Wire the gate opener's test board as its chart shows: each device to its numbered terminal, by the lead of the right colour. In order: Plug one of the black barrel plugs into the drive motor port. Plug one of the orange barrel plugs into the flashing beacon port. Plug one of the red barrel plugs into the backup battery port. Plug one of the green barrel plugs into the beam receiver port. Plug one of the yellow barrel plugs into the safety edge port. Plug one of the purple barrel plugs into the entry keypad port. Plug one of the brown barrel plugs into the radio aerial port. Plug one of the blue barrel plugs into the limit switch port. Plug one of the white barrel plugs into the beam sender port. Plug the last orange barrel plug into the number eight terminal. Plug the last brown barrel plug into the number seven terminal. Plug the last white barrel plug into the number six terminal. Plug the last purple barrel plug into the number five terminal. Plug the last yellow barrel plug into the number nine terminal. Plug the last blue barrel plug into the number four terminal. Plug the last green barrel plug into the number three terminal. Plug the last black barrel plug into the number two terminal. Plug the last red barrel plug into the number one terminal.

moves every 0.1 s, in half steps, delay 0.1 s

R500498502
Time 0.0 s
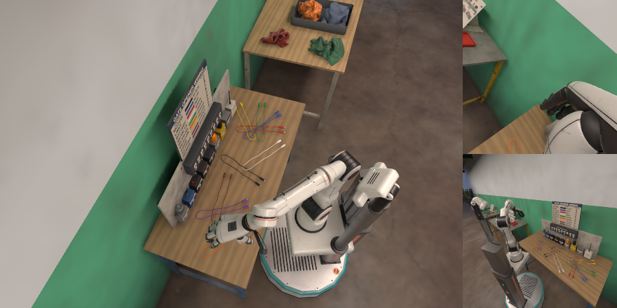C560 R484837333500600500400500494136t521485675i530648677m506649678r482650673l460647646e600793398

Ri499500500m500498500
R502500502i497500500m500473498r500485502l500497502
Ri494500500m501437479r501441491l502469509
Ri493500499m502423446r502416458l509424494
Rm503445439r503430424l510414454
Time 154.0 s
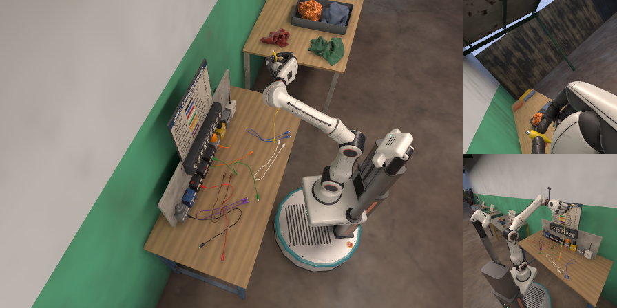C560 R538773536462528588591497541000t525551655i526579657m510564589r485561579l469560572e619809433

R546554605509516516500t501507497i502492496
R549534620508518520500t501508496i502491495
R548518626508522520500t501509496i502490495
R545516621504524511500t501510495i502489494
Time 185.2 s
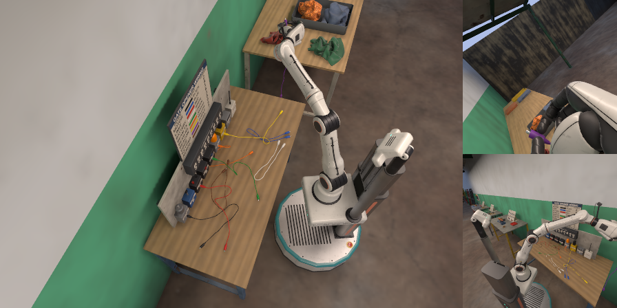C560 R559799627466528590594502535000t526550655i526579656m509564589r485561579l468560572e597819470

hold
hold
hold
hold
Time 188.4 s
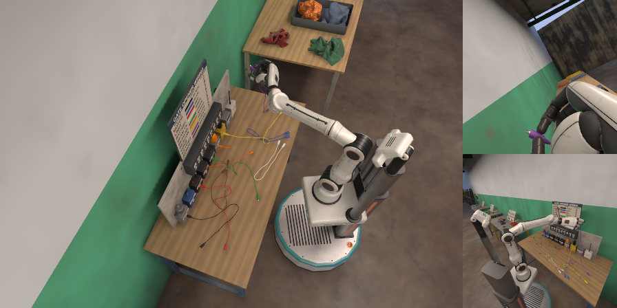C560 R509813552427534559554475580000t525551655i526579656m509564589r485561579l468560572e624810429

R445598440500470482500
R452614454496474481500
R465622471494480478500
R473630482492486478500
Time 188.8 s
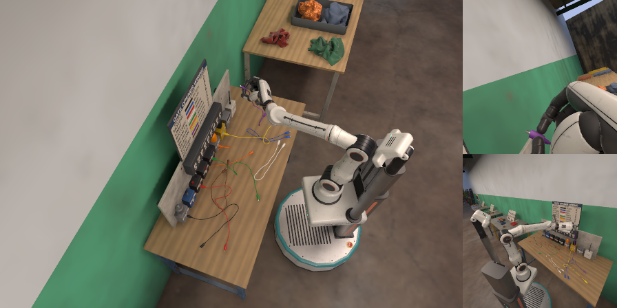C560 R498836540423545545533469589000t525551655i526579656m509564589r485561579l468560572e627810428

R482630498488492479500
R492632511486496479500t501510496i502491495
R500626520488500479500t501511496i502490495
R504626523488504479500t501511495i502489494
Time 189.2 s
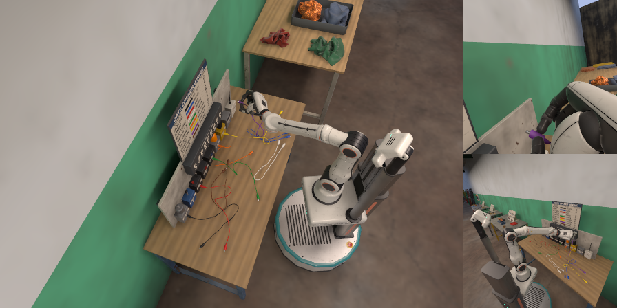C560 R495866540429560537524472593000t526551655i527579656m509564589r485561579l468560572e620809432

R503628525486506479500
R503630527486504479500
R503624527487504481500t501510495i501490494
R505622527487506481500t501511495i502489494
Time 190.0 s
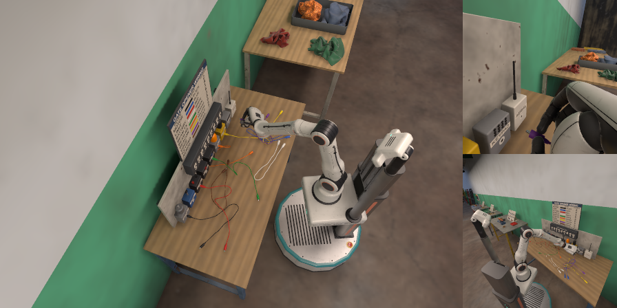C560 R496924552452584526524484596000t525551655i526579656m509564589r485561579l468560572e592815452

R467590530496502491500
R460566525497500493500
R466540516
R476520509
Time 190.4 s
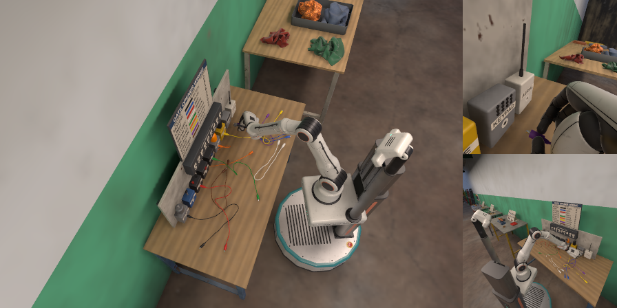C560 R489944558458588522524487596000t525551655i526579656m509564589r485561579l468560572e577825464

R487504504
Rt501508496i502492496
Rt500506497i501493497
Rt501505498i501495498
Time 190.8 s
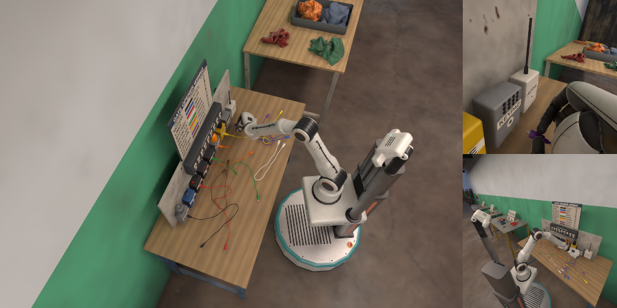C560 R487945559457588523524487596000t525551655i527579656m509564589r485561579l468560572e573828466

hold
Ri501495497
Rt500505498
R502496500
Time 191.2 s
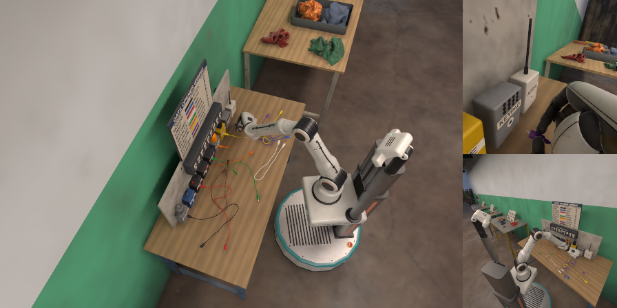C560 R487945559457588523524487596000t525551655i526579657m509564589r485561579l468560572e573828466

hold
hold
hold
R498496498522506484500
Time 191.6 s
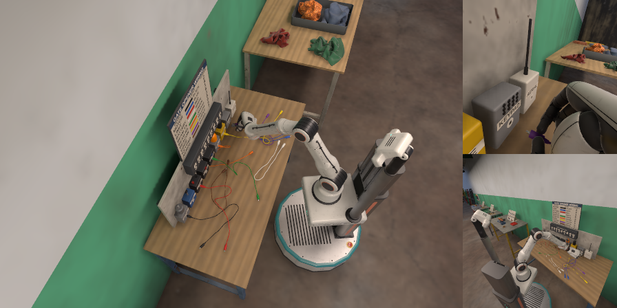C560 R487945559457588523524487596000t525551655i526579657m509564589r485561579l468560572e574828466

R495494497543510470500
R484494497535508476500t501506497i501494496
R476498505t501507497i501493496
R474500509t501508496i502491495
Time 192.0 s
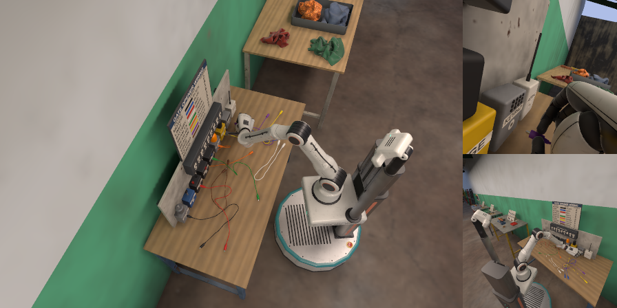C560 R485944561473586543525463590000t525551655i526579656m509564589r485561579l468560572e566832464

R476498509
R478496506t501507497i502493496
R485496505t500505498i500495497
R489498504i500495497
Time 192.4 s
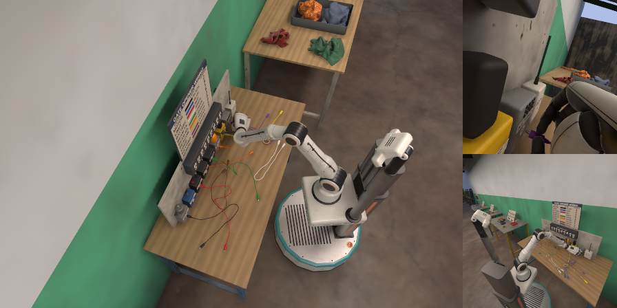C560 R480944563473586543525463590000t526551655i527579656m509564589r485561579l468560572e562836466

R489496502
R494496501
Rt501505498i501494497
Rt502506497i502493496
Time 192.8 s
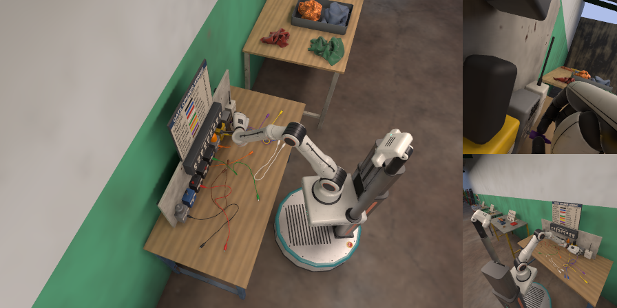C560 R478944563473586543525463589000t524551655i526579656m509564589r485561579l468560572e561837466

Rt502508497i502492496
Rt502509496i502490495
R498496500t502514493i502486492m500499501r500500501l501499501
R494496499t503516492i503484490
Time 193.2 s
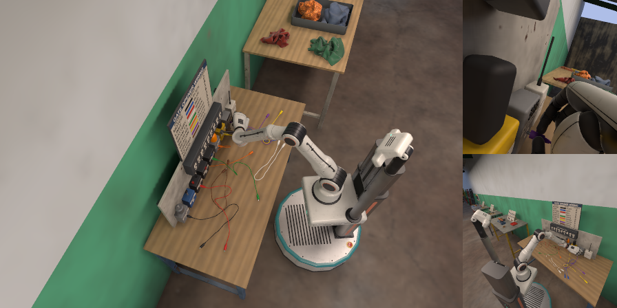C560 R478944563473586543525463589000t525551655i526579656m509564589r485561579l468560572e561837466

R490496500t503517492l501500500
R485496501i502483490r500500499
R482496500
R480496498t504516492i495485491m500501499
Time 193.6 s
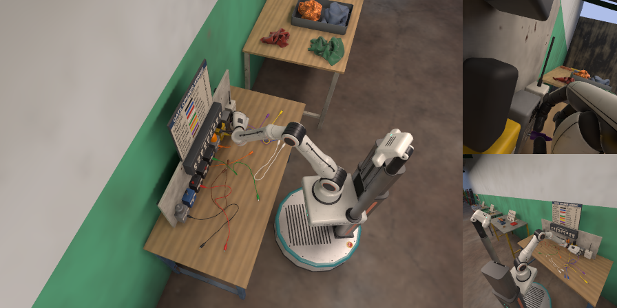C560 R478944565473586543527463589000t523552655i534578657m509563589r486561580l469560572e561838466

R474496499
R478498500
R488500500i504483490
hold
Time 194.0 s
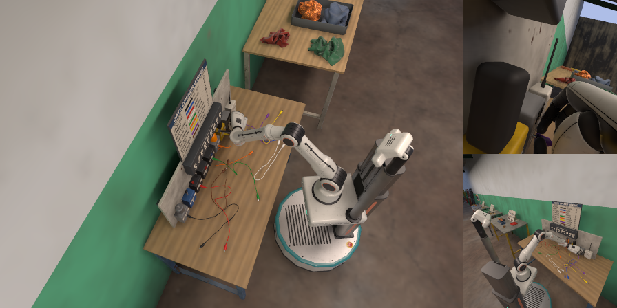C560 R475944565473586543526463589000t521551655i526580657m509564589r486561579l469560572e559839467

hold
hold
R491494496
R495494495
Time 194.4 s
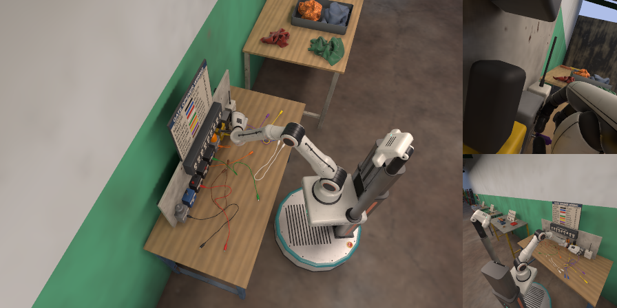C560 R476944565472586543527464589000t524552655i531579657m509564589r486561579l469560572e559839467

R499494494
R499494494
R499494494
hold
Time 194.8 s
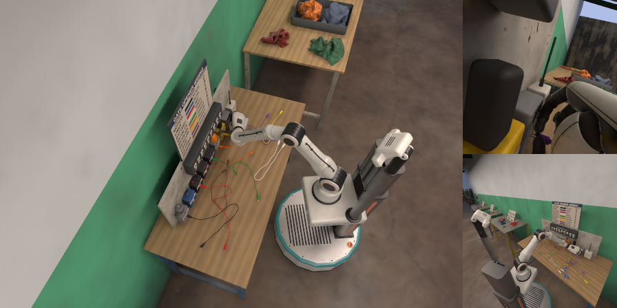C560 R476944564472586543526463589000t524552655i531579657m509564589r486561579l469560572e560838466

hold
hold
R494496499
R490496500
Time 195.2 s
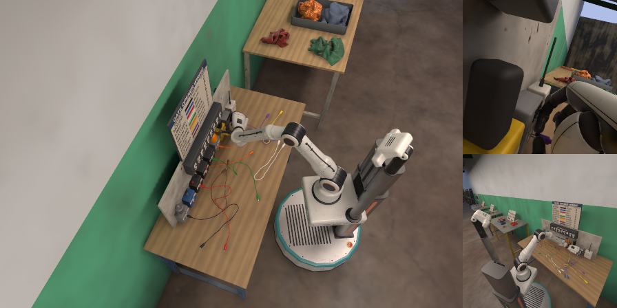C560 R476944564472586543526463589000t524552655i531579657m509564589r486561579l469560572e560838466

R487496502
R487496502
hold
hold
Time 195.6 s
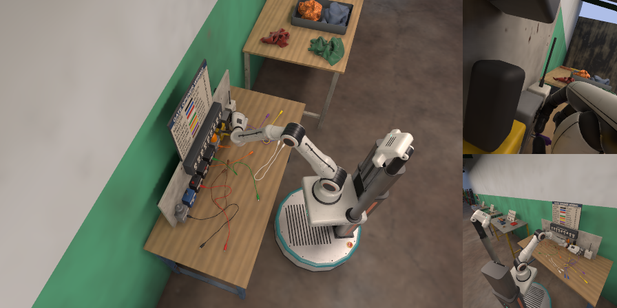C560 R476944564472585544527463589000t524552655i531578657m509564589r486561579l469560572e560839466

R509492496498498498500i498486491
R532486492498502498500t503515492i498487492
R564470495496508499500t503514493i498487492
R586452499493512503500t504510495i500490494r500501499
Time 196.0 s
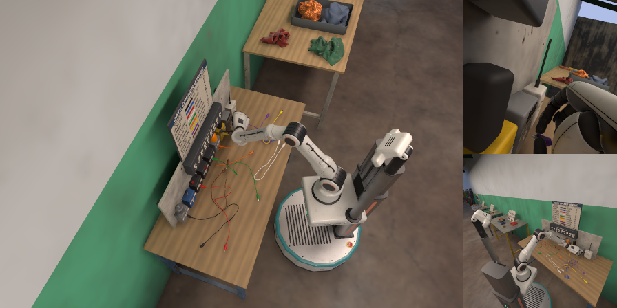C560 R480942563473586544528463589000t522551655i528579657m509564589r486561579l469560572e561836466

R602436512491520513500
R613436527488532520500t503512494i502489494
R618450542483540523500t503514493
R624470551480546527500
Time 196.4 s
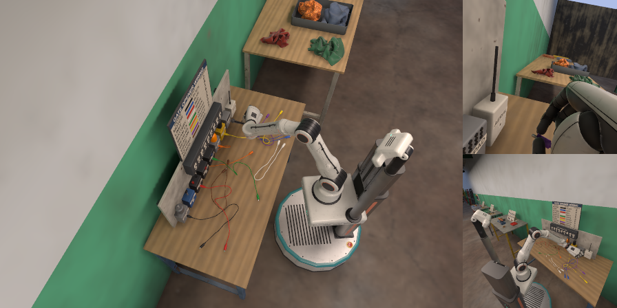C560 R502930567471586543548474584000t523550656i526579657m509564589r486561579l469560572e575825462

R623504557478548526500t502514493
R615534558479548524500t502513493
R598566552478544518500
R578582540480536510500
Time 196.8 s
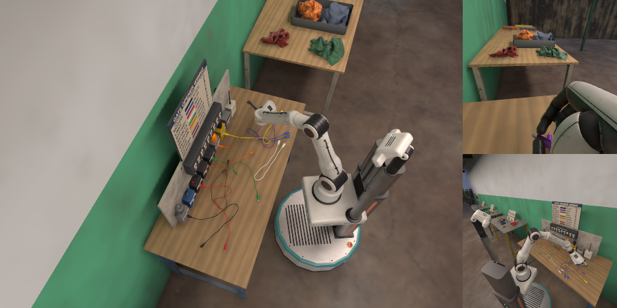C560 R528934579468586540577500564000t523550656i526579657m509564589r486561579l469560572e585822467

R552584527485524503500
R530576514490512498500
R515556505493506496500
R506532501
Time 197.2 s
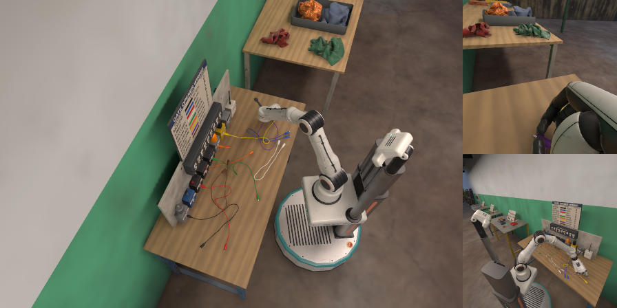C560 R538952585471589534586508551000t524551655i526579657m509564589r486561579l469560572e582829478

R505518497499500496500t500512495
R505516497
hold
hold
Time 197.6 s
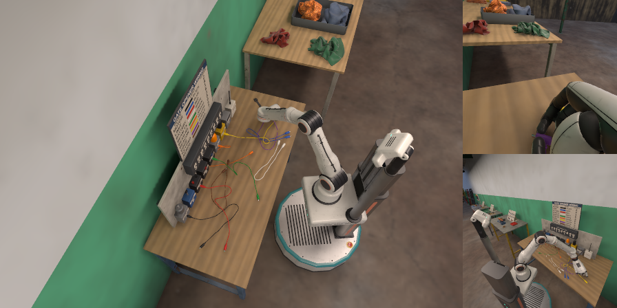C560 R538953585472590534586507551000t524550654i526578656m509564589r486561579l469560572e580831479

Rt501509497i501493497
Rt500503499i500498499
Rt500499500i500501500
Ri500502500
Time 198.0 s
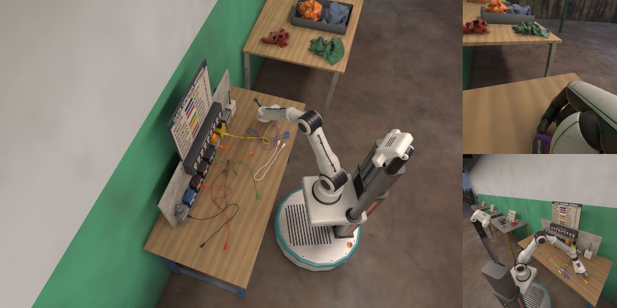C560 R538953585472590534586507551001t525549654i526578656m509564589r486561579l469560572e580831479

Rt499498500i499503501
Rt499498500i499504502
Rt499495500i498511502m500500503r500499502l500499502
Rt499491501i498517503m500500506r500498506l501498505
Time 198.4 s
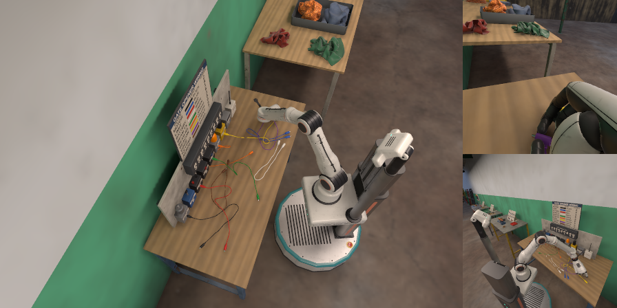C560 R538954585473590534586507551004t525546654i526578654m509564589r486561579l469560572e580831480

R500508498t499491501i497519504m500498511r500495507l502496506
Rt500497500i497517505m500499506r500498508l501499506
R500502498t500503500i497513505m500499508l500499503
R498476500502500502500i500498501m500499507r500501505l500500502
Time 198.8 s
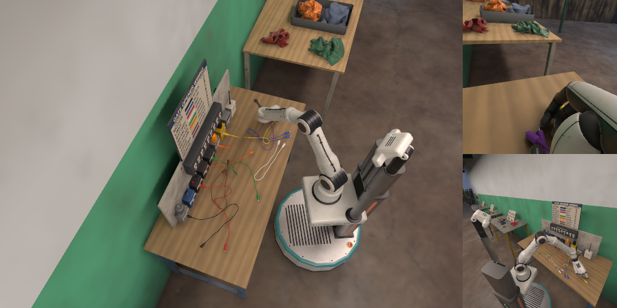C560 R539955585473590533586507551021t524538655i523598657m509563598r486557588l469557579e580832480

R499450496503500505500i501493499r500500503l500500502
R505434487507500505500i501492499r500500503l501500502
R511428476509500508500r500499502l501500502
R522446451506500511500r500499502l500500502
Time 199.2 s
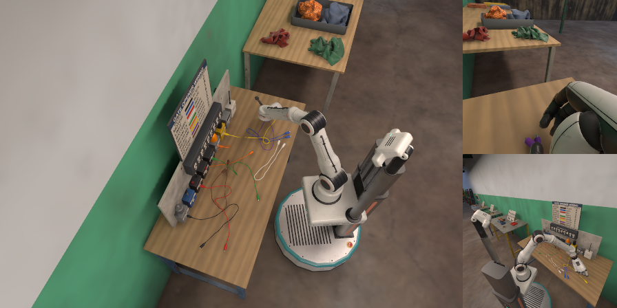C560 R539944584470588537586508551015t524541655i524593657m509562605r486558592l469556581e583827476

R531472439502500513500l500500502
R523508456498502508500
R510534482497502504500l501499501
R498536500l501499501
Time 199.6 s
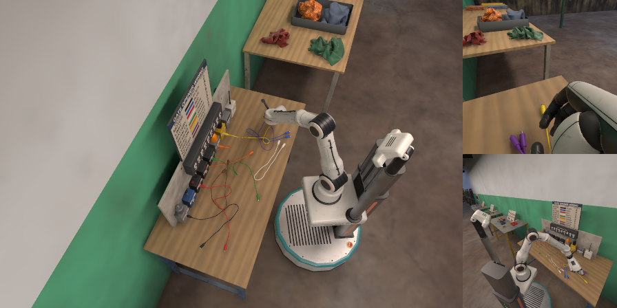C560 R543941574464585539585514550014t524542655i524592657m509562605r486557594l469556584e591819466

R497524505498500500500
R499510504
hold
R500498498
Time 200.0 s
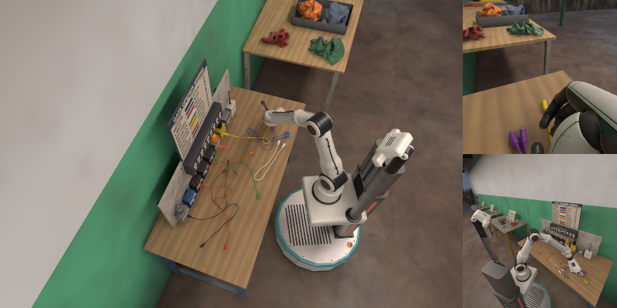C560 R543945575464585538585514550014t524542655i524592657m509562605r486557594l470555584e589821469

hold
hold
hold
hold
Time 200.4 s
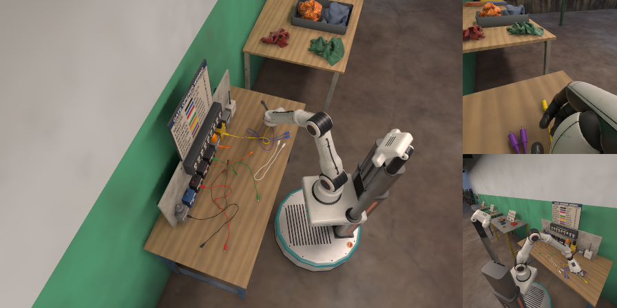C560 R542945575464585538585514550014t524542655i524592657m509562605r486557594l470555584e589821469

R500500498
hold
hold
hold
R489502512504498491500t500495500i500505500
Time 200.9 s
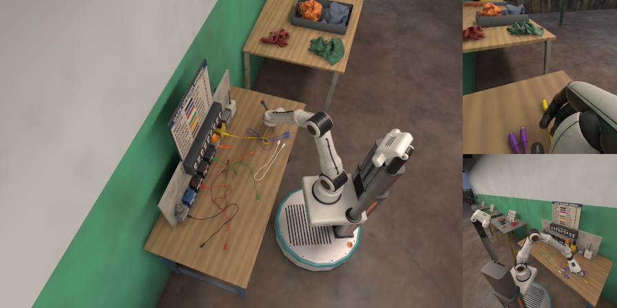C560 R542945575464585538585514550014t524542655i524592657m509562605r486557594l470555584e589822469

R476506526510496482500
R469512533515494478500
R469514531514494480500
R471514531514496480500
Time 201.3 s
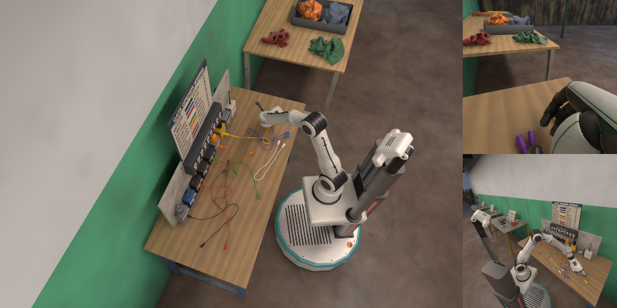C560 R539947580472587541585502553021t524537655i524597657m509562605r486557594l470555584e583826473

R474516527514496482500
R482524517510496490500
R495528505
R502524498502500500500
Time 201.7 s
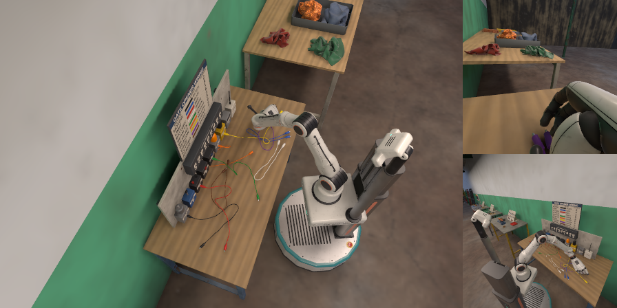C560 R534952586482586547582487556021t524537655i524597657m509562605r486557594l470555584e574834478

R502518498
hold
R502506498
hold
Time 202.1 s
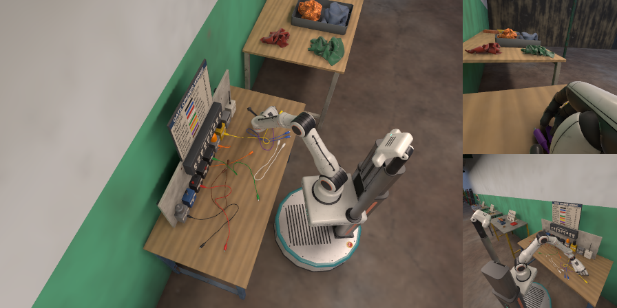C560 R534955586481586548582487556020t525538654i524597657m509562605r486557594l470555584e573836480

hold
R502504498t499507501i500494499
hold
hold
Rt499501500i501495500
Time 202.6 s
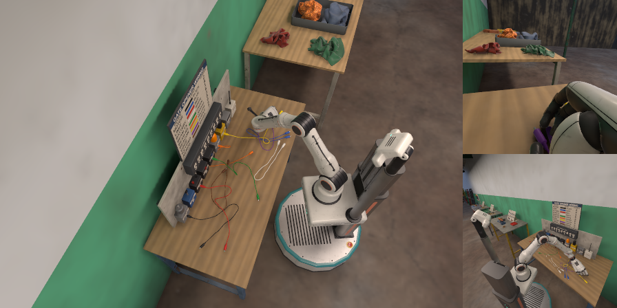C560 R534955586481586548582487556013t525543654i524593656m509562605r486557594l470555584e573836480

hold
Ri501495501
Rt499501501i499500500
Rt499499501
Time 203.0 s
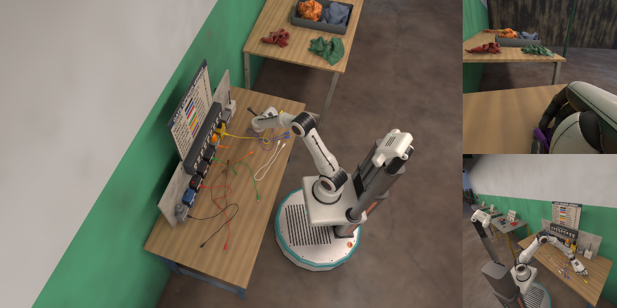C560 R534956586481586548582487556009t525544653i525588657m509562605r486557594l470555584e573836480

Rt499501500i500497498m500500499r500500499l500500499
Rt499504498i501492497m500500496r500500496l500501497
Rt500507498i502490496m500499495l501501496
Rm500500495r500500496l501501496
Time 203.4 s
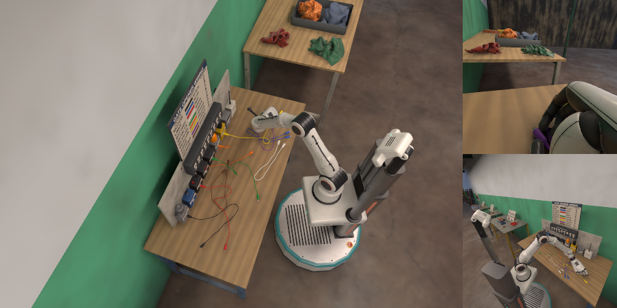C560 R534956586481586548582487556007t525546653i525586656m509562603r486557592l470556583e573836480

Rt500506499i501494499m500500495r500500496l501501496
Rm500500496r500500496
Rt500505499i501495499m500500496r500501496l500501497
Rt500506498i501494498m500500496r500501496l500501497
